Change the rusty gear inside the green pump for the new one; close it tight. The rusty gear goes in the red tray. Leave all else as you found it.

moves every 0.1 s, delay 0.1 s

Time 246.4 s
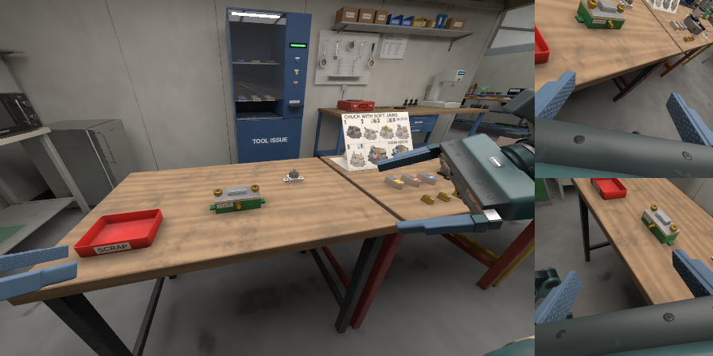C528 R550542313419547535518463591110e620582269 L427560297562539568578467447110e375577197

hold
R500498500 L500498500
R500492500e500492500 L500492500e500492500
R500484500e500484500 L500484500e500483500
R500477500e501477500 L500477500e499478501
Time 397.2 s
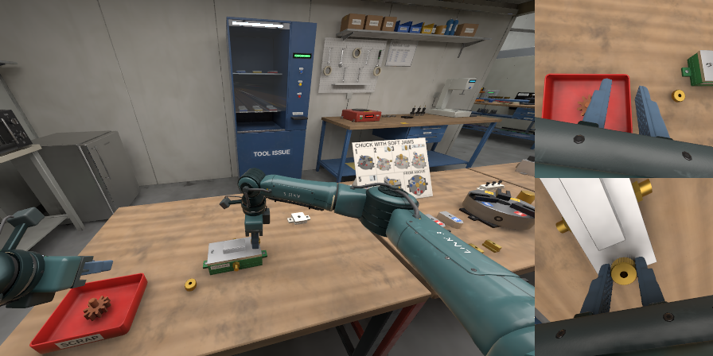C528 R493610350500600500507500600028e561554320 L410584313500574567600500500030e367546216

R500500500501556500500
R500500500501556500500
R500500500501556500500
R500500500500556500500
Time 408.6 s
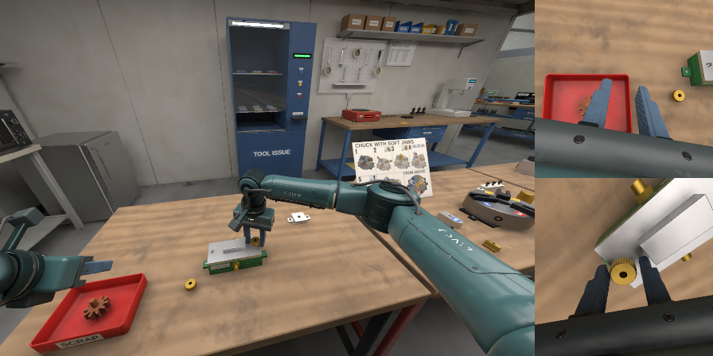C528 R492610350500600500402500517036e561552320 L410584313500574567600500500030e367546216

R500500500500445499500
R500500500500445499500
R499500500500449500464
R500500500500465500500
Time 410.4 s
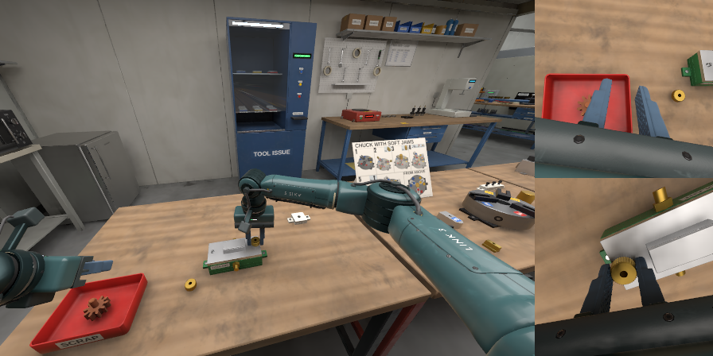C528 R493610351500600500400500508028e561551320 L410584313500574567600500500030e367546216

R500500500500556501500
R500500500500555501500
R500500500500555501500
R500500500501556501500
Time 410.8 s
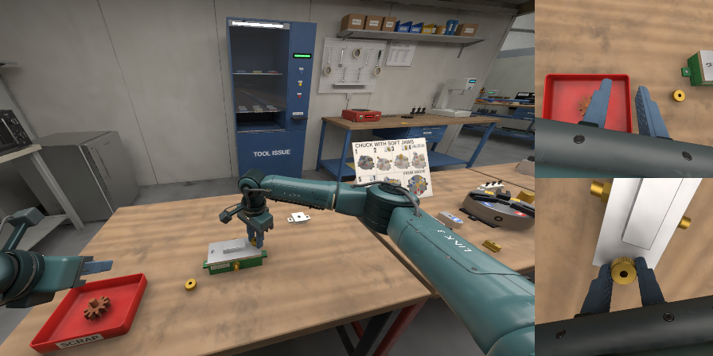C528 R493610351501600500439500579028e561552320 L410584313500574567600500500030e367546216

R500500500501556501500
R500500500501556501500
R500500500501556501500
R500500500501556501500
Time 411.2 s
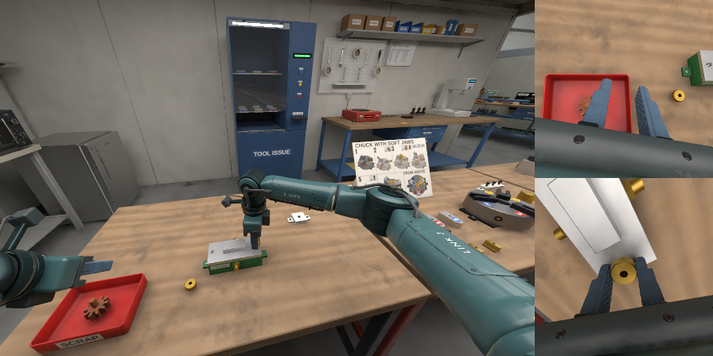C528 R493610350500600500518500598028e561554320 L410584313500574567600500500030e367546216

R500500500501555500500
R500500500500555500500
R500500500500556500500
R500500500501556500500
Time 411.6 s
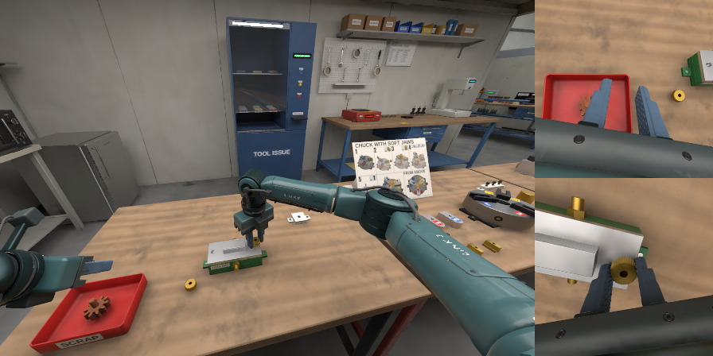C528 R493610350500600500584500554028e561555320 L410584313500574567600500500030e367546216

R500500500501556500500
R500500500500556500500
R500500500500556501500
R499500500500555501500
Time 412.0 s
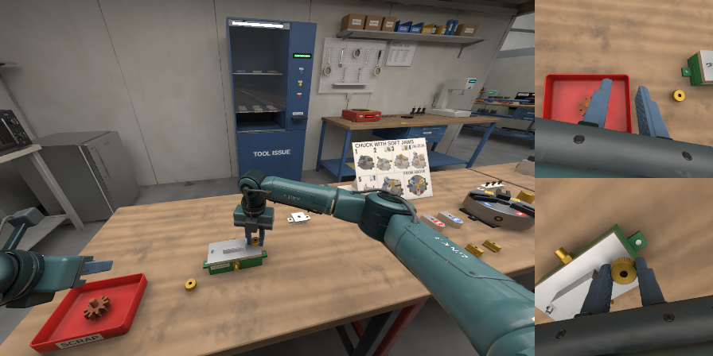C528 R493610350500600500596499473028e561557319 L410584313500574567600500500030e367546216

R499500500500555500500
R499500500500556501500
R500500500500556501500
R500500500501556501500
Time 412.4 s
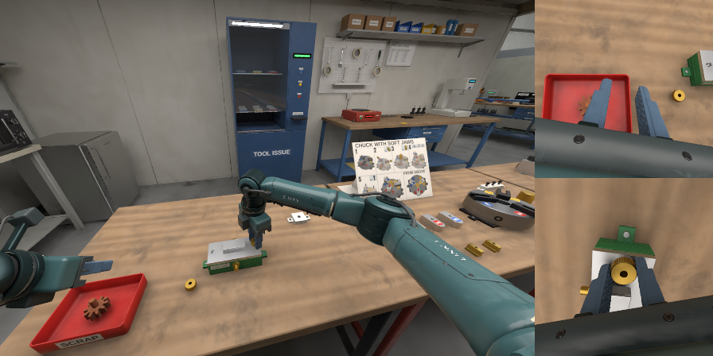C528 R493610350500600499545499411028e560559319 L410584313500574567600500500030e367546216

R500500500501552501500
R499500500500532500500
R499500500500512500500
hold
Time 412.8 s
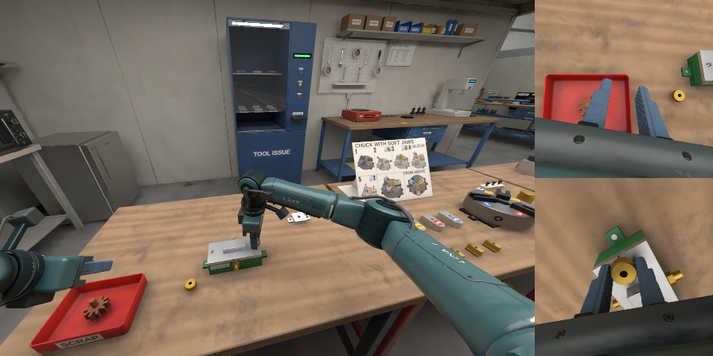C528 R493610350500600499487499401028e560561319 L410584313500574567600501500030e367546216

hold
R500499500500496500510
R500500500500490500508
R500500500500473500500
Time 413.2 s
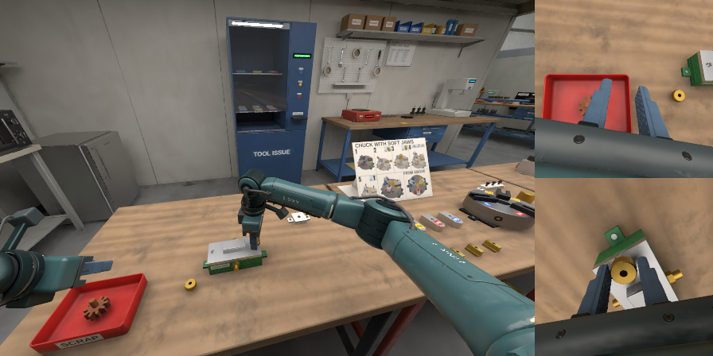C528 R493610350500600499490499400037e560561319 L410584313500574567600500500030e367546216

R500500500500456500500
R500500500500448500500
R500500500500446500500
R501500500501445500500
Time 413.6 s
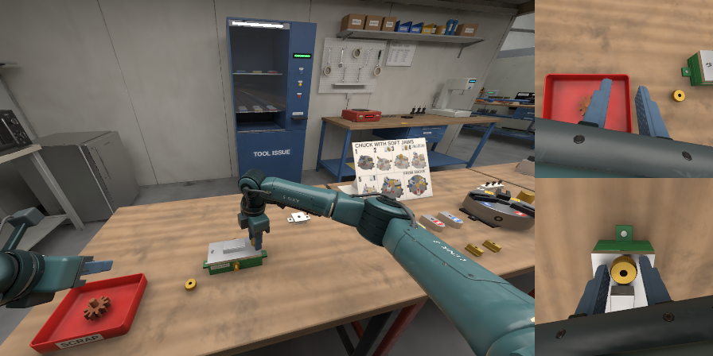C528 R492610350500600499552499415036e560559319 L410584313500574567600500500030e367546216

R501500500501445500500
R500500500500445499500
R500500500500445499500
R500500500500446500500
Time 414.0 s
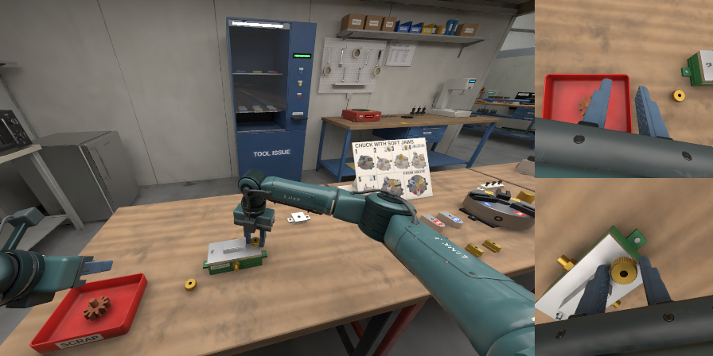C528 R493610350500600500598500480036e561557319 L410584313500574567600501500030e367546216

R500500500500446500500
R500500500500445500500
R500500500500445499500
R500500501500446499500
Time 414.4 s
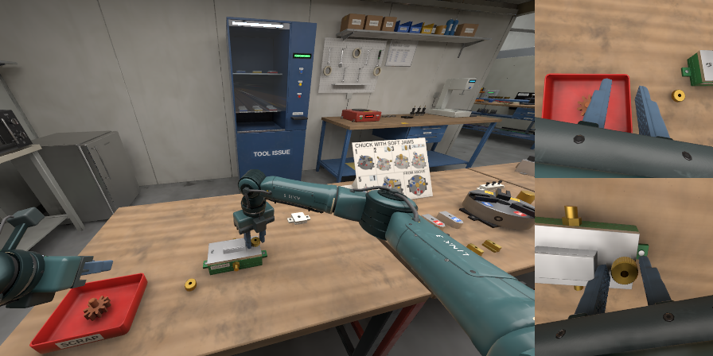C528 R493610350500600500581500558036e561556320 L410584313500574567600500500030e367546216

R500500500500446500500
R500500500500445500500
R500500500500445500500
R500500500500446500500
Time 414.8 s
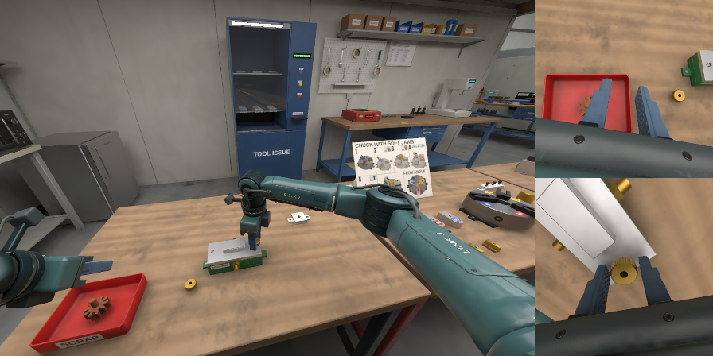C528 R493610351500600500514500599036e561554320 L410584313500574567600501500030e367546216

R500500500500446500500
R500500500500445499500
R500500500500445499500
R500500500500445500500
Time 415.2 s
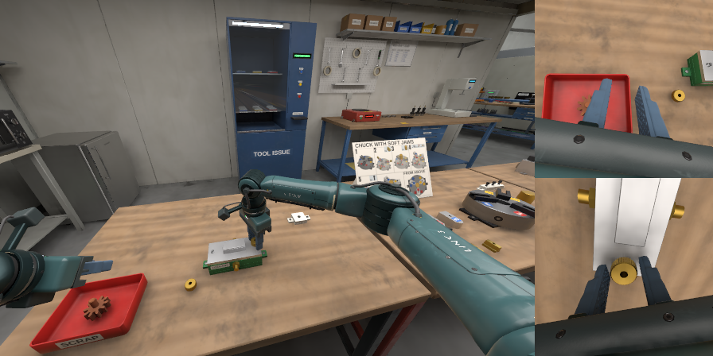C528 R493610350500600501437500578036e561553320 L410584313500574567600500500030e367546216

R500500500500446500500
R500500500500446500500
R500500500500445499500
R500500500500445499500
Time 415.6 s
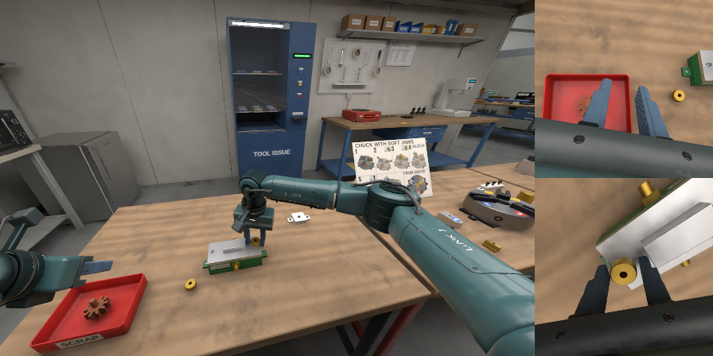C528 R493610350499600500400499508036e562552320 L410584313500574567600500500030e367546216

R500500500500446500500
R500500500500446500500
R500500500500448499464
R500500500500465499500
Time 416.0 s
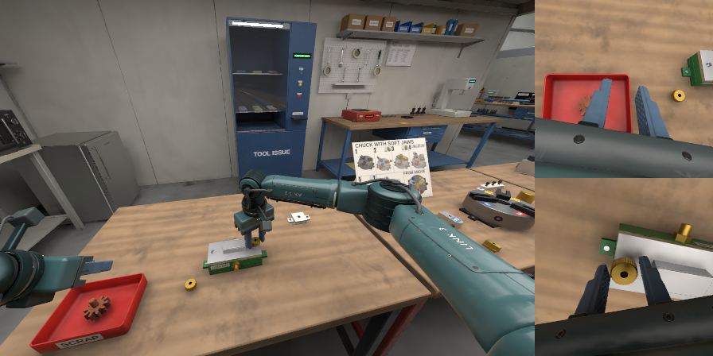C528 R493610351499600500426500433036e562551320 L410584313500574567600501500030e367546216

R500500500500484500500
R500500500500494500500
hold
hold
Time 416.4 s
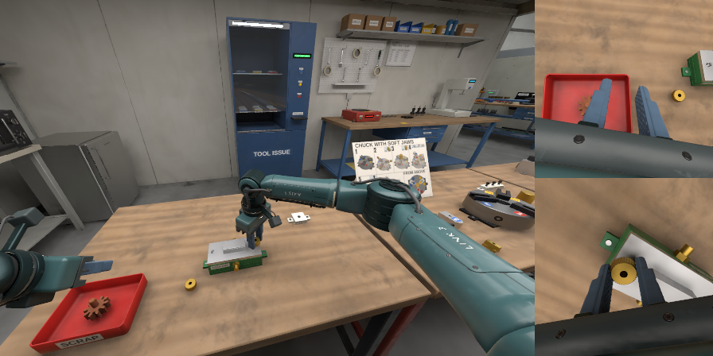C528 R493610351500600500444500417028e561550320 L410584313500574567600501500030e367546216

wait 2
R500500500500524500500
R500500500500547500500
R500500500500555501500
R500500500500555501500
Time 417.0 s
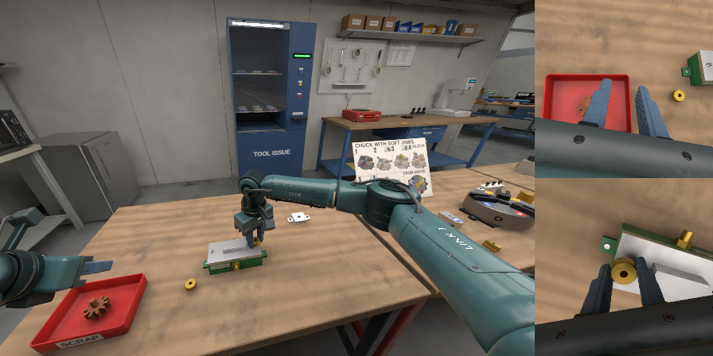C528 R493610351500600500420500440028e561551320 L410584313500574567600500500030e367546216

R500500500500555501500
R500500500500556501500
R500500500500556501500
R500500500500556501500
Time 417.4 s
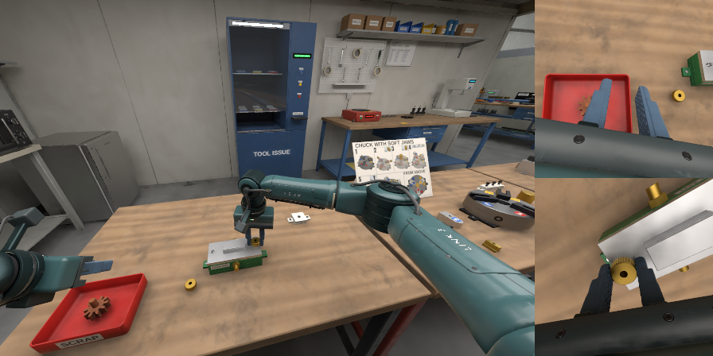C528 R493610351500600500402500519028e561552320 L410584313500574567600500500030e367546216

R500500500501556501500
R500500500501555501500
R500500500501555501500
R500500500501556501500
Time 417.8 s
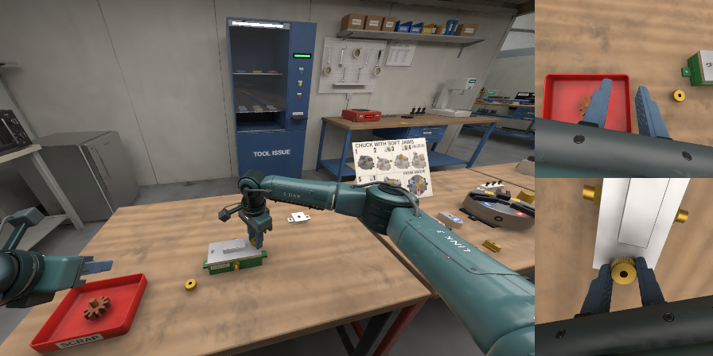C528 R493610350501600500447501585028e561553320 L410584313500574567600500500030e367546216

R500500500501556501500
R500500500501556501500
R500500500501556500500
R500500500501555500500
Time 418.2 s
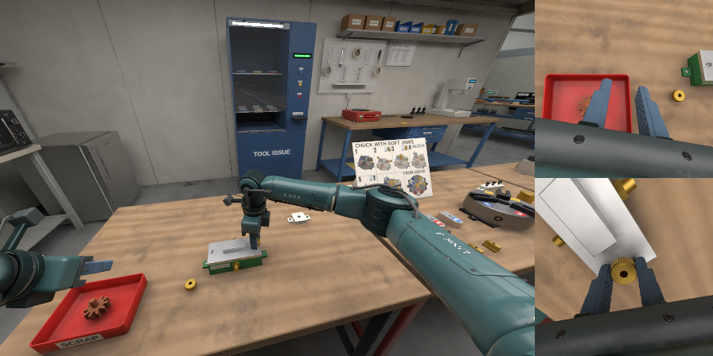C528 R493610350500600500528500596028e561554320 L410584313500574567600500500030e367546216

R500500500501555500500
R500500500501556500500
R500500500501556500500
R500500500501556500500
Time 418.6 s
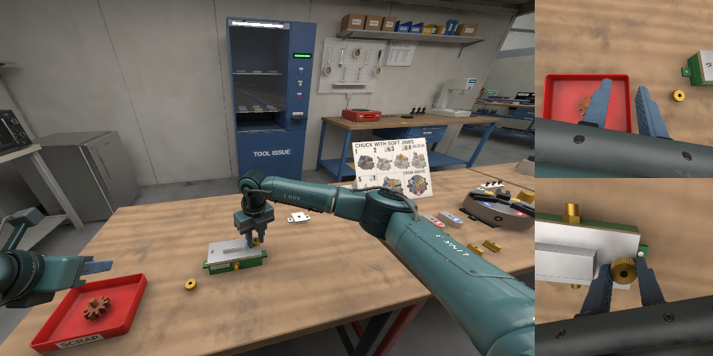C528 R493610350500600499590500544028e561556319 L410584313500574567600500500030e367546216

R500500500500556500500
R500500500500555500500
R500500500500555500500
R500500500500556501500
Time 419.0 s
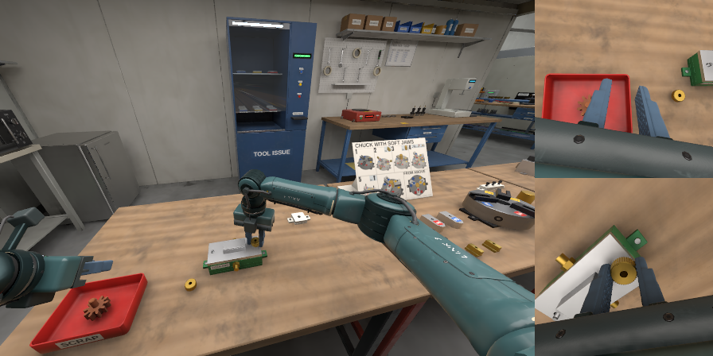C528 R493610350500600499593499464028e561558319 L410584313500574567600500500030e367546216

R500500500500556501500
R499500500500556501500
R499499500501556501500
R499499500501552501500
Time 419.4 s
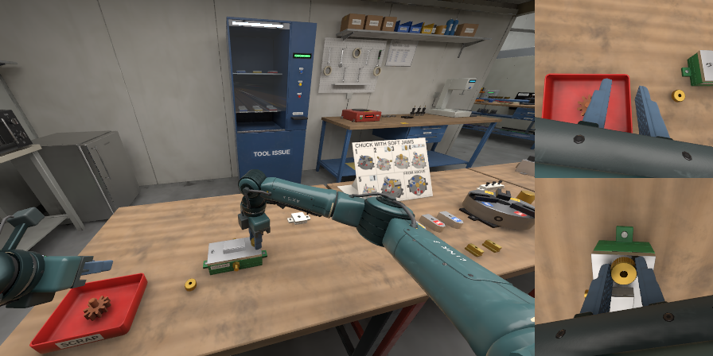C528 R493611350500600499536499407028e561560319 L410584313500574567600500500030e367546216

R500499500500532500500
R500499500500511500500
hold
hold
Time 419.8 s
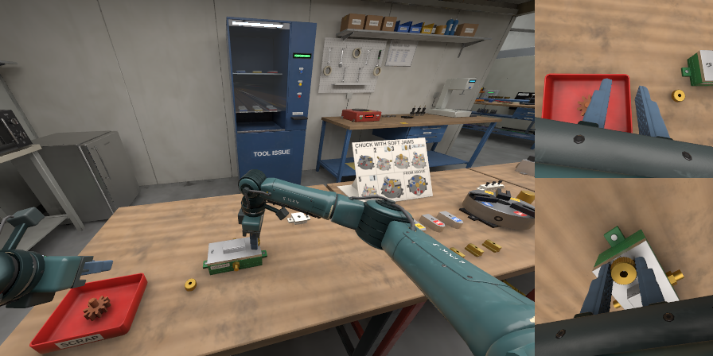C528 R493611350500600499487499401028e560561318 L410584313500574567600500500030e367546216

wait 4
R499498500501497500510
R499498500501491500508
R500500499500474500500
R501501500499456500500
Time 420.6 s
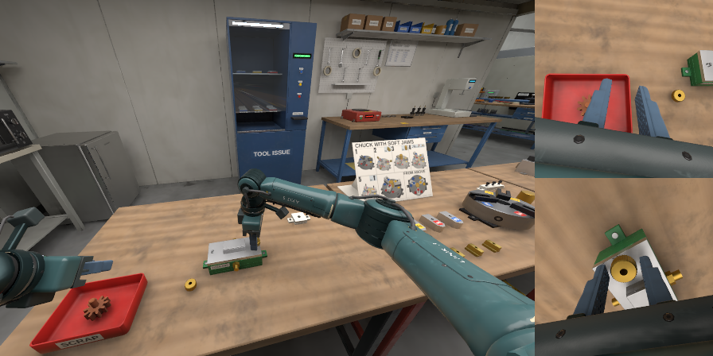C528 R492610351500600500493500400036e560561319 L410584313500574567600500500030e367546216

R501500500500447500500
R500500500500446499500
R500500500500446499500
R500500500500445500500
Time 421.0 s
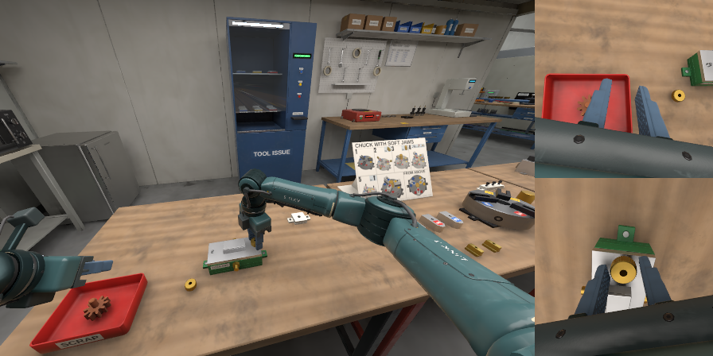C528 R493610350500600500561500421036e561559319 L410584313500574567600501500030e367546216

R500501500500445500500
R500500500500446500500
R500500500500446500500
R500500500500445500500
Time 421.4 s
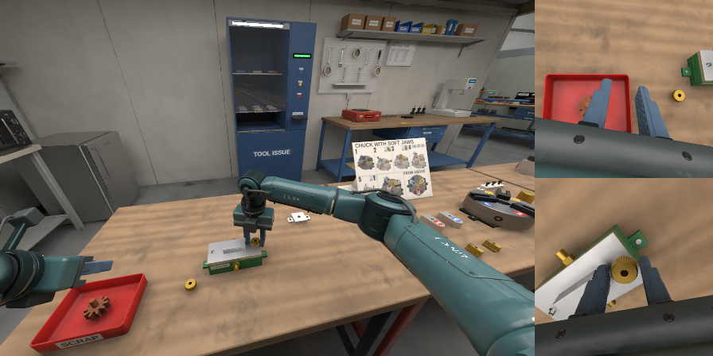C528 R492610350500600500599500490036e561557319 L410584313500574567600500500030e367546216

R500500500500445499500
R501500500500446499500
R500500500500446500500
R500500500500445500500
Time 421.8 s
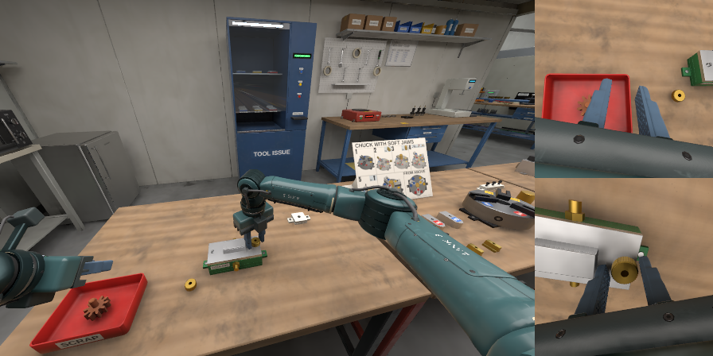C528 R493610350501600500576499566036e561555320 L410584313500574567600500500030e367546216

R500500500500445500500
R500500500500446500500
R500500500500446500500
R500500500500445500500
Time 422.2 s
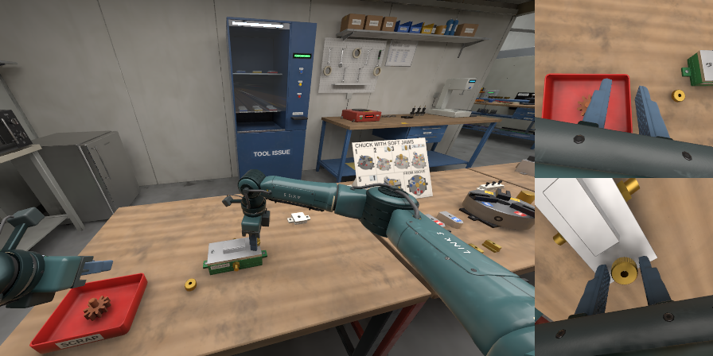C528 R493610350500600500504500600036e561554320 L410584313500574567600500500030e367546216

R500500500500445499500
R500500500500445499500
R500500500500446500500
R500500500500446500500
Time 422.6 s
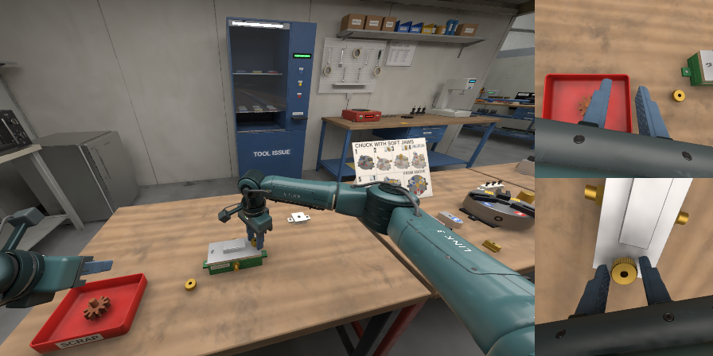C528 R493610350500600500430500571036e561552320 L410584313500574567600500500030e367546216

R500500500500445500500
R500500500500445499500
R500500500500446499500
R500500500500446500500
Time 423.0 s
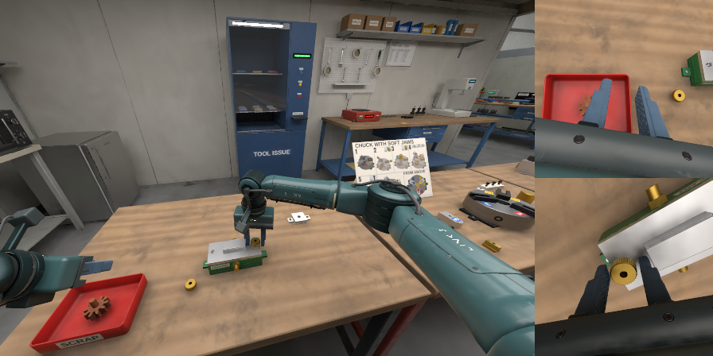C528 R493610350500600500400500498036e562551320 L410584313500574567600500500030e367546216

R500500500500445500500
R500500500500448500464
R500500500500465499500
R500500500500484499500
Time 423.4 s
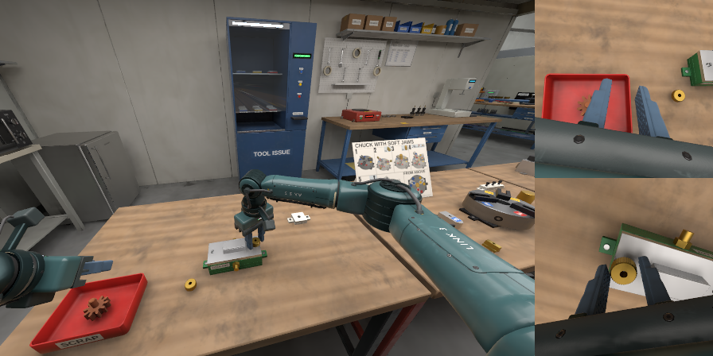C528 R493610350499600500432500427031e562551320 L410584313500574567600501500030e367546216

R500500500500495500500
hold
R500500500500500500500
hold
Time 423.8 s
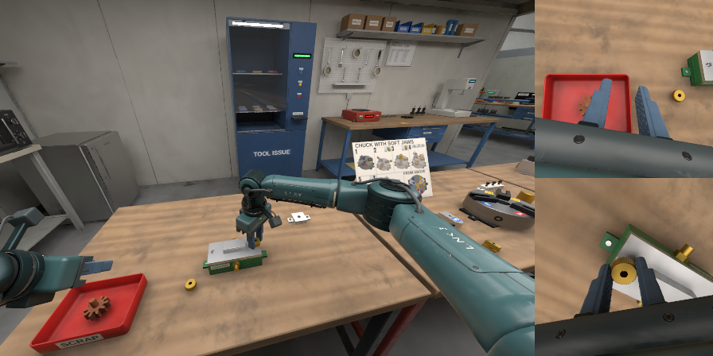C528 R493610350500600500443500418028e562550320 L410584313500574567600501500030e367546216

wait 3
R499501500
hold
hold
R500501500500523500500
R500501500500546500500
R499501500500555500500
R499501500500556501500
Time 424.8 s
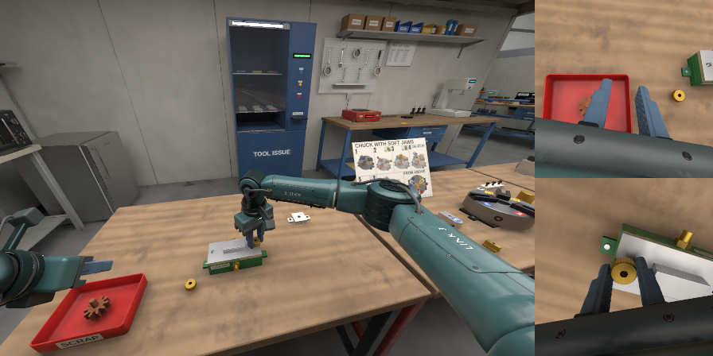C528 R493610350500600500420500441028e561551320 L410584313500574567600500500030e367546216

R499501500500556501500
R500501500500556501500
R500501500500556501500
R500501500500556501500
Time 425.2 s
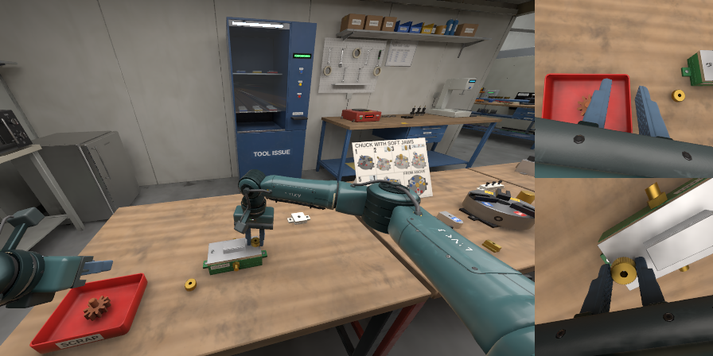C528 R493610350500600500402500520028e561552320 L410584313500574567600500500030e367546216

R500501500500556501500
R500501500500556501500
R500501500500556501500
R500501500501556500500
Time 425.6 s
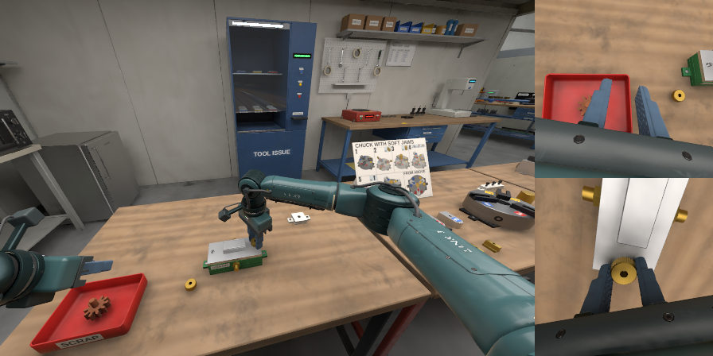C528 R493610350500600500449500586028e561553320 L410584313500574567600500500030e367546216

R500501500501556500500
R500501500501555500500
R500500500501555500500
R500500500501556500500
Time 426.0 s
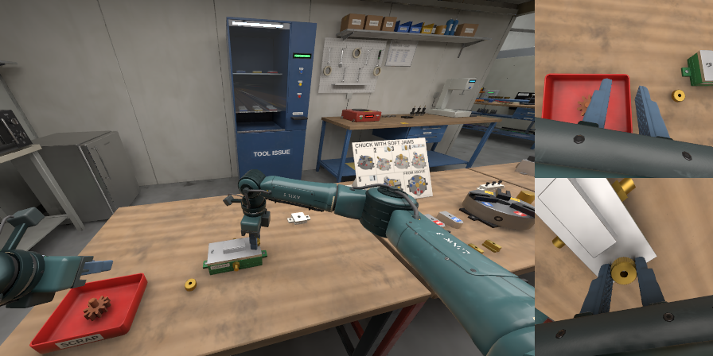C528 R493610350500600500529500596028e561554320 L410584313500574567600500500030e367546216

R500500500501556500500
R500500500501556500500
R500500500500556500500
R500500500500556500500
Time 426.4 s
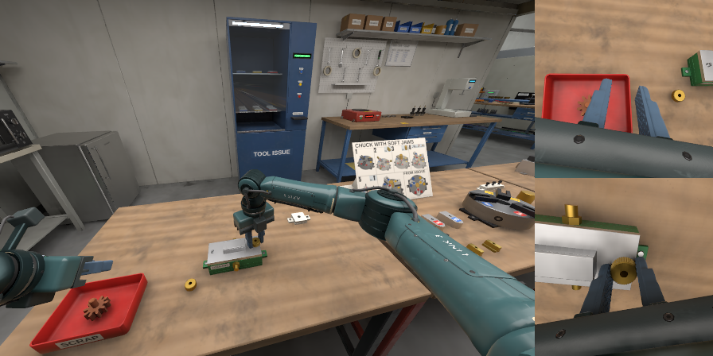C528 R493611351500600500590500543028e561556320 L410584313500574567600500500030e367546216

R499500500500556501500
R499500500500557501500
R499500500500558500500
R499500500500557500500
